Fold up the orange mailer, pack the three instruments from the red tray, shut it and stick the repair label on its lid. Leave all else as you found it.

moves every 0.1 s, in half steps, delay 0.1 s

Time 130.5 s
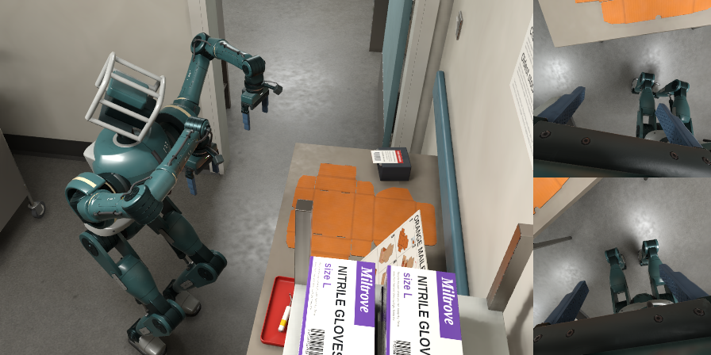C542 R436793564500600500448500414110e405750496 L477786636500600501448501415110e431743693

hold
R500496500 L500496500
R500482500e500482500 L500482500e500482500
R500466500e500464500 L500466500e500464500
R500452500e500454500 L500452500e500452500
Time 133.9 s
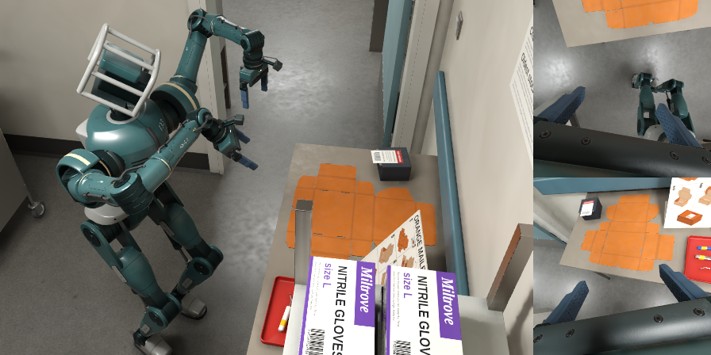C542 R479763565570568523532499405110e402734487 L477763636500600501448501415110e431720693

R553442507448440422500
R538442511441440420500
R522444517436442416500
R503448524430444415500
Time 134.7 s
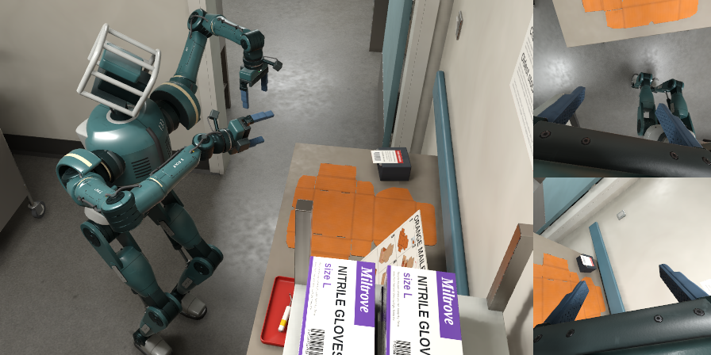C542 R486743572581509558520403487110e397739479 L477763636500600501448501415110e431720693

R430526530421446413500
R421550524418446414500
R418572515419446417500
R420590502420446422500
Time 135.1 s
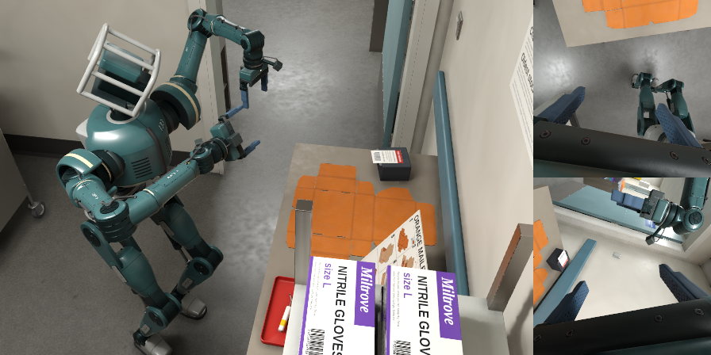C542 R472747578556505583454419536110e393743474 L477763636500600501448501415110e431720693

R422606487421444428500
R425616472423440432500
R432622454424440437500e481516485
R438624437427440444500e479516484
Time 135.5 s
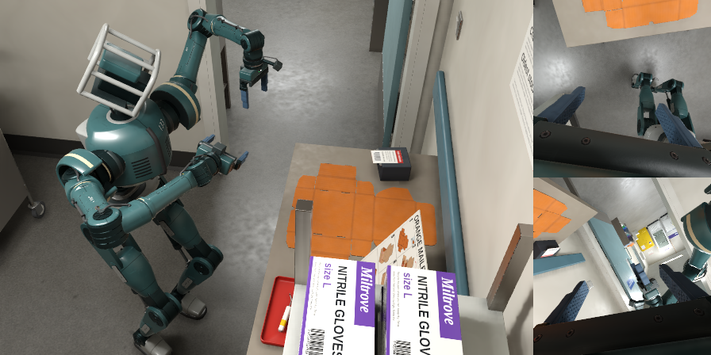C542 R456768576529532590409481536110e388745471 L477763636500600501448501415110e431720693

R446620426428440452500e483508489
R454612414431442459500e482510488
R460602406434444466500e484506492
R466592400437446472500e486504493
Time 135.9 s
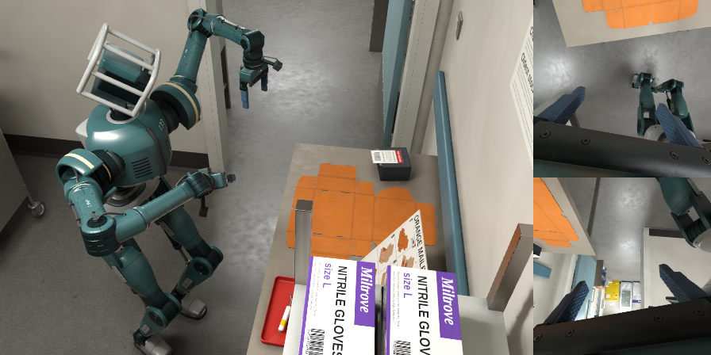C542 R444793561512567573404526492110e384748468 L477763636500600501448501415110e431720693

R470578398442448478500e486506493
R476566400446452483500e487510491
R478554403450458488500e489504495
R482542411455464492500e489502495
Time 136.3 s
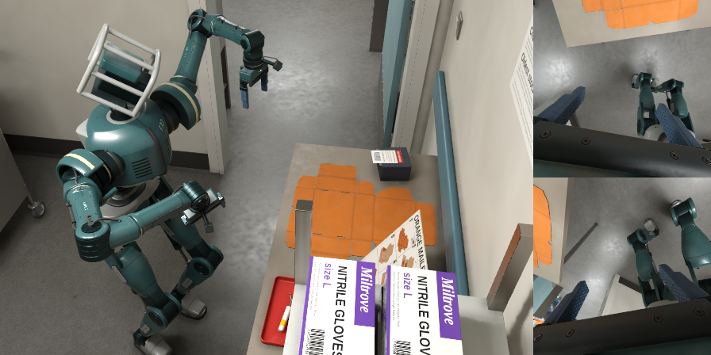C542 R438810539504591542421529446110e380750466 L477763636500600501448501415110e431720693

R485532418460468495500e491504496
R488524427465472498500e492506494
R489518437471476500500
R492512451476482501500
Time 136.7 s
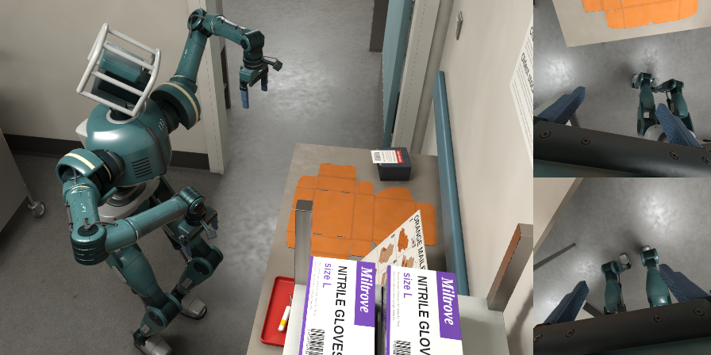C542 R435818522501599515439513422110e378751464 L477763636500600501448501415110e431720693

R494508462482486502500
R496504473487492501500
R498502484493496500500e497506498
hold
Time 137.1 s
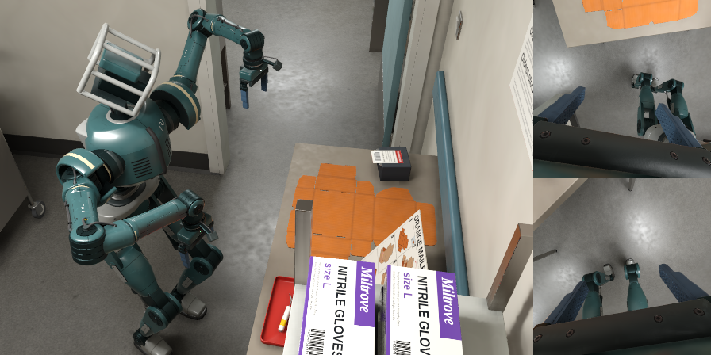C542 R433820513500600501447501415110e377751464 L477763636500600501448501415110e431720693

hold
hold
hold
R500500500 L503502499
L508504498498504496500
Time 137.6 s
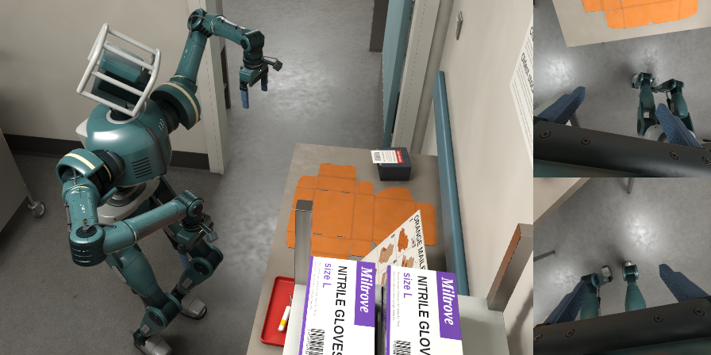C542 R433820512500600500448500415110e377752464 L477763636500600501448501415110e431720693

L515508496496508492500
L521512494494512491500e504512508
L530516491492516487500e504514508
L537518488491522482500e508520510
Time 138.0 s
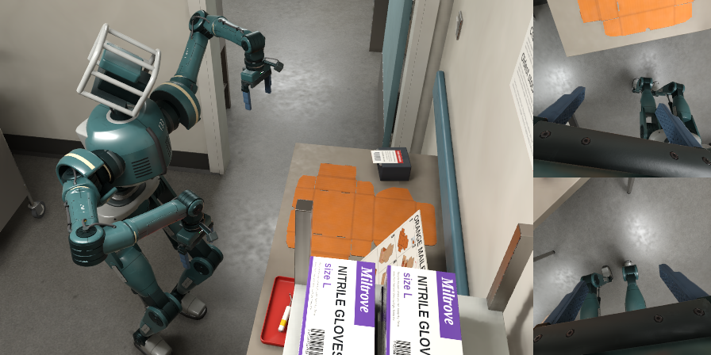C542 R433820512500600500448500415110e377752464 L481765635505600497443501418110e432721694

L543520483491526477500e511524512
L549520480489530473500e514530514
L555520475487534469500e516536516
L558518467487540465500e519540515
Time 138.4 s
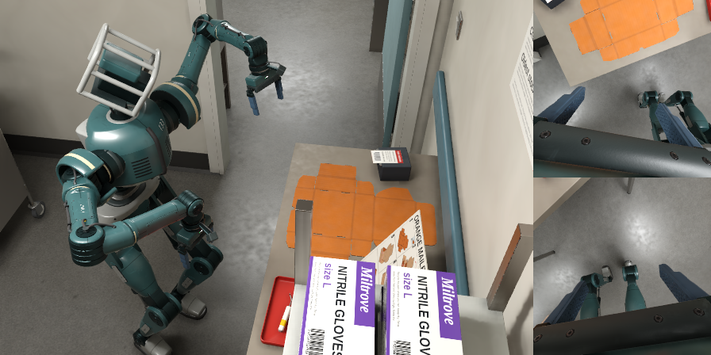C542 R433820512500600500448500415110e377752464 L490769631520597487428506431110e434726697

L561516459489544459500e520544513
L562510450489550455500e523548513
L559504441491554448500e526552512
L554496430491558441500e527556511
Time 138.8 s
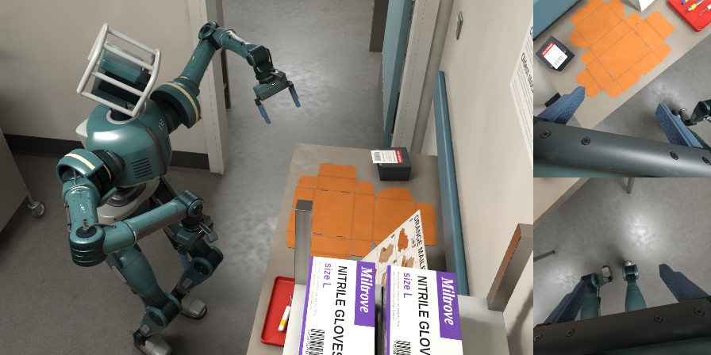C542 R433820512500600500448500415110e377752464 L503772622540586470413526458110e438735700

L544488419493562435500
L534476410493564428500
L521464401494564419500
L506454398496564413500e536562493
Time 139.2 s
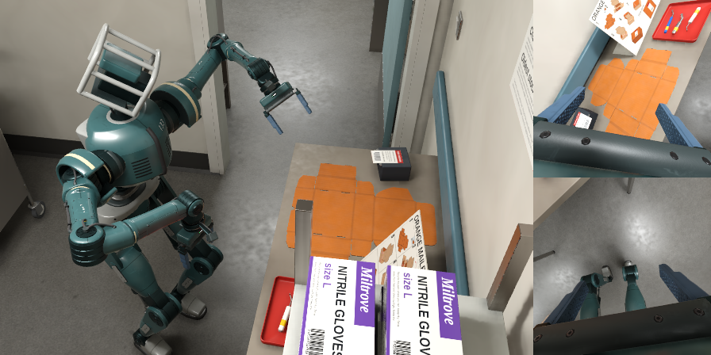C542 R433820512500600500448500415110e377752464 L511769605556560443424565494110e445748701

L494450405497558411500e537560488
L490454418498548412500e533554486
L490464433502538415500
L491476446506530420500
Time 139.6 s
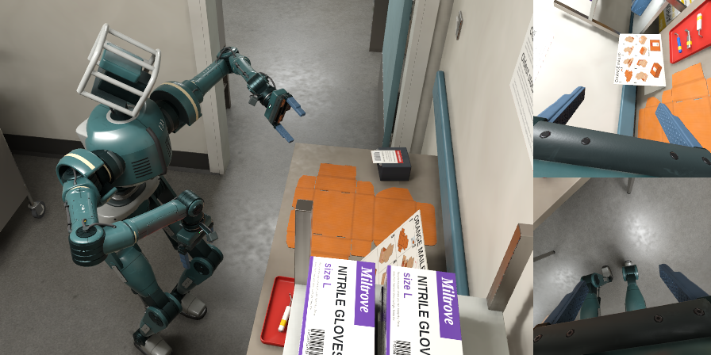C542 R433820512500600500448500415110e377752464 L510759586555523420480597514110e452760699

L488484453508524423500e524534485
L482488455508524423500e523532484
L468486450507526421500e525530481
L451484443506528420500e528532476
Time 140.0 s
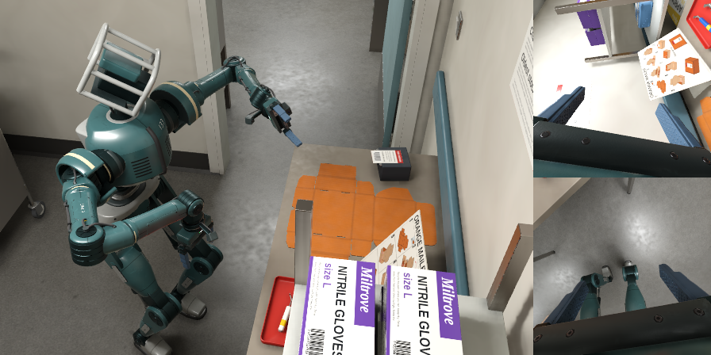C542 R433820512500600500448500415110e377752464 L507756575544499410538591518110e457768695

L430480439505532414500
L411484436503536408500
L397492438502538407500
L386506441503540406500
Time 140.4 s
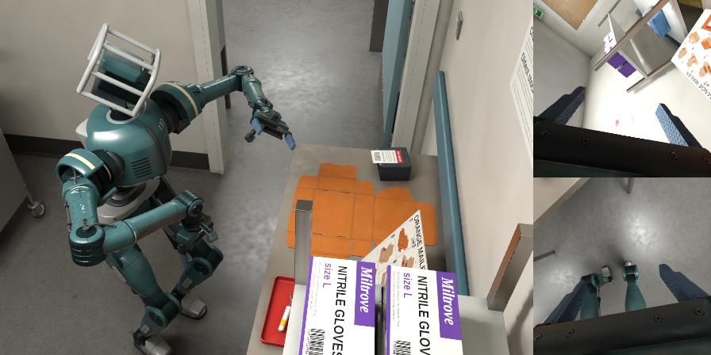C542 R433820512500600500448500415110e377752464 L491753562515482403587549504110e464774689

L380522446501542405500
L378538452501542405500e537518448
L382556460501542405500
L389570469503544406500
